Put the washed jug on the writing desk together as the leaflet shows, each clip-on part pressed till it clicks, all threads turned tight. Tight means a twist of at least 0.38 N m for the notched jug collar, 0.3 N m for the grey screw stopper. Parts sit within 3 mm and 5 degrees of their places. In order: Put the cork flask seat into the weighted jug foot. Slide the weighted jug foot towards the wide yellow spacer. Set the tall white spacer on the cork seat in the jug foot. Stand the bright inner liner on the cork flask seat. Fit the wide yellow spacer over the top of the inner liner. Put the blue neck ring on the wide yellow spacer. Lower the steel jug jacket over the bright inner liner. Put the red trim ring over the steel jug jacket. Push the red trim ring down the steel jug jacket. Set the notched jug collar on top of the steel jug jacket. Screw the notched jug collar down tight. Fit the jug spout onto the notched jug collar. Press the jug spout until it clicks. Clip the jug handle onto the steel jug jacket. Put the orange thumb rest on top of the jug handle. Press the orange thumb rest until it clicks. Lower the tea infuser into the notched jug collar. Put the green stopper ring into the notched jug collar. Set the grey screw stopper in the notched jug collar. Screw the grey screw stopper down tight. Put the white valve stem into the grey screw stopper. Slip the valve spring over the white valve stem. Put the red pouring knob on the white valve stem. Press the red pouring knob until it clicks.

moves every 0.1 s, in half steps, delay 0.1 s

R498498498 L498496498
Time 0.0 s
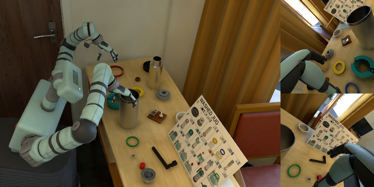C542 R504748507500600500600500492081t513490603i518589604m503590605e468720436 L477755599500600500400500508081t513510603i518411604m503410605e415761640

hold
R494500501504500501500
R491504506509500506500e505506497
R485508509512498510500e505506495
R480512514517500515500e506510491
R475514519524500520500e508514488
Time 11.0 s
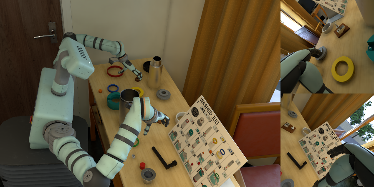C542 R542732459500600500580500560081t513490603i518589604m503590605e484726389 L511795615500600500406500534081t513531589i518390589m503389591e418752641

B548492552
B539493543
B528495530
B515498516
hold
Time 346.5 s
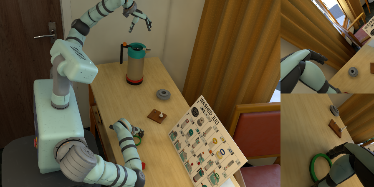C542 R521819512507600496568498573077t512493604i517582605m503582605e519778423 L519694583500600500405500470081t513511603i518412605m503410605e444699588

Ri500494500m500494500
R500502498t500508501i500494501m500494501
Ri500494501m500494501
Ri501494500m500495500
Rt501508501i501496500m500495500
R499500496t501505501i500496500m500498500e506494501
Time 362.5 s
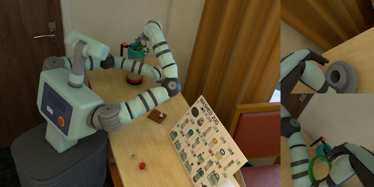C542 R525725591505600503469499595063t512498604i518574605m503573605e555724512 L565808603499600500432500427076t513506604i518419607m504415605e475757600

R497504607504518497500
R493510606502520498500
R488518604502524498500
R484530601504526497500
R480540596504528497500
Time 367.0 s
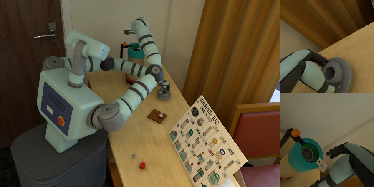C542 R526740623506600501523498597079t513493604i518585605m503585606e537726536 L565813603500600500432500427050t514487604i518422607m503426605e475760599

R536452405498504502500 Lt501476494i500511500m500518497
R534452404496504503500
R534454404496504503500 Lt500476494
R534454404498504502500 Lm501518497
R532452404499502504500
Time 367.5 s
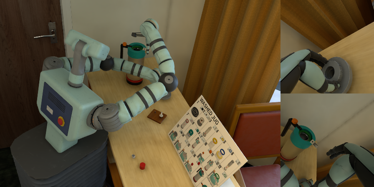C542 R537727594504600501528498596079t513493604i518585605m503585606e554719511 L565813603501600500432500427048t514486605i517425607m503427605e475760599

R532452404
R531452402498502502500
R529454402
R530454404496502503500
R529456413
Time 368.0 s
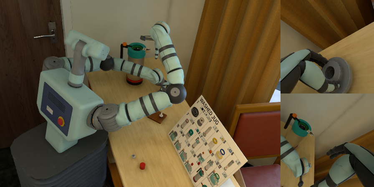C542 R545717570502600501529499596079t513493604i518585605m503585606e558716492 L565813603501600500432500427048t514486605i517425607m503427606e475760599

R525460422498500502500
R518468439 Lt499476494
R510478459
R502486481
hold
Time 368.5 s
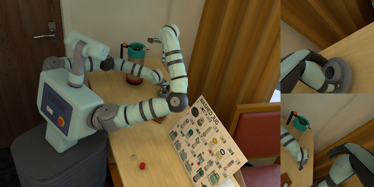C542 R551709553501600500529499596079t513493604i518585605m503585606e558713477 L565813603501600500432500427048t513486605i517425607m503426606e475760599

hold
R498498500
R500498500t500498500i500502500m500502500 L496496499
R507504505500502502500t500493497i500507497m500508498 L496478499500502500500e504484499
R516514509501504504500t500488495i500512494m500513495 L496456499t498476493e501474504
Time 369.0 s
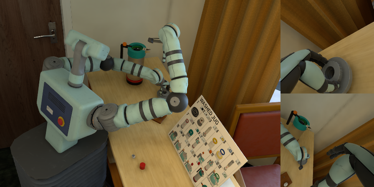C542 R552709553500600500529500596081t513492604i518587605m503586606e558713476 L565812603500600500432500427048t513486605i518425607m503426606e475760599

R531526514504510509500t499485492i500515491m500516491 L492430502500504500500e496466513
R547540521507514517500t498483489i500520487m500517488 L486412503
R558552525509514523500t500487490i500516488m500513490 L478402504500496500500
R563562530511516526500t501492493i500510491 L469398506500486500500
R560568535513518526500t501497496i500505494 L460398506498476500500t502475494i500508500
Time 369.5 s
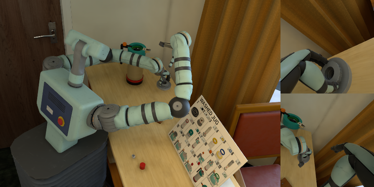C542 R564720559485599506539500592081t512471592i518607595m503609592e561720476 L562791604501600500432501426048t511486604i518425607m503426606e473749605

R553572538515516525500 L454400507500472500500
R540574545515514525500 L451400510500472500500e487436509
R523576553516514527500 L449402512500470502500
R504574560518512527500 L448404516500468502500
R489570567517510525500 L449406520500466500500
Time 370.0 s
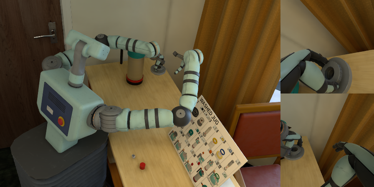C542 R575741572461589523552501585081t513469589i518610590m503610591e565735478 L550765606501600500454501411048t511487604i518425607m503426606e468732609

R473564571517508525500 L447410531500464500500
R464560573517506525500 L447414541500464502500
R458556574519504523500 L447424551498464502500
R455554572519502523500 L445438560500464500500
R453552573517500525500 L444454566500464500500
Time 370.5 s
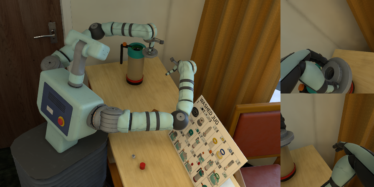C542 R567759593443573539557500582081t513469589i518610590m503610591e566751486 L536743617501600500485500401048t511487604i518425607m503426606e461716609

R450548575517498525500 L442468569500462500500
R450546575517498525500 L444486568500464500500
R447546574519496525500 L448500565500466500500e478486511
R445546572519494525500 L459518551502470502500t503475494i499508500
R445544570517494523500 L472530532502474502500
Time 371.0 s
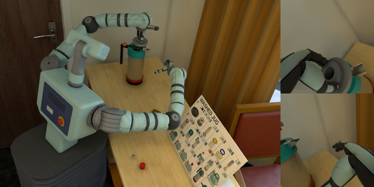C542 R553772614427549547554500584081t513469589i518610590m503610591e561768501 L522739636501600500519500402048t511487604i518425607m503426606e452708613

R445538562515496522500 L483534518500482500500e503508504
R447532551512496520500 L493530505500492500500e504508501
R454520534506496511500 L496516499
R465510519503498504500 L497502496
R481502508
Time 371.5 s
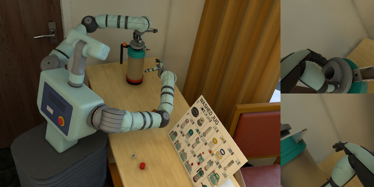C542 R540781628418532547550500587081t513469589i518610590m503610591e551780515 L520747639500600501530500405048t513487604i517425607m503427606e451709614

hold
hold
Lt500475494i500508501
hold
L495498497
L495500497
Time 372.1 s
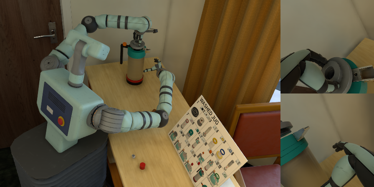C542 R538782629418531547550500587081t513469589i518610590m503610591e550781516 L520747639500600501530501405048t513486604i517425607m503427606e451709614

L498502498
L498506498
L497508496
L497508496
L498504498t499475494m501517496
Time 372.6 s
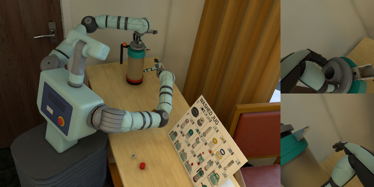C542 R538782629418531547550500587081t513469589i518610590m503610591e550781516 L520749639500600501530501404048t513486604i517425607m503427606e451709615

hold
hold
L498500498
L498502498498502500500
L498504498498506500500
L496506499496532501500
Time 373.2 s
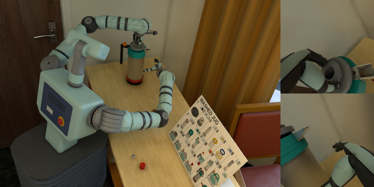C542 R538782629418531547550500587081t513469589i518610590m503610591e550781516 L520750639500600501529501404048t513486604i517425607m503427605e451710615

L496508499496572501500
L494508499496594499500t498476494
L492506500496600499500
L494506501498600500500
L494506501498600502500
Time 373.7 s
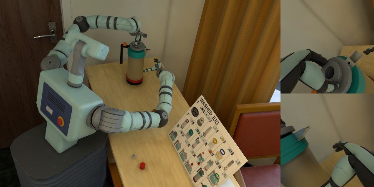C542 R538782629418532547550500587081t513469589i518610590m503610591e550781516 L519750639501600500466501406048t513486604i517424607m503426605e437718628

L494506501496600503500
L494506501496600501500
L495508503498600500500
L496508503498600502500
L498506502499600504500
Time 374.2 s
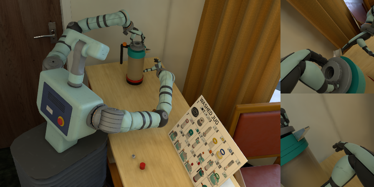C542 R538781629418532547550500587081t513469589i518610590m503610591e550781516 L518750639501600500402501482048t512486604i517424607m503426605e427735636

L499508504500600502500
L498508502500600502500
L500508502500600502500
L500508502500574502500
L500508498502534502500
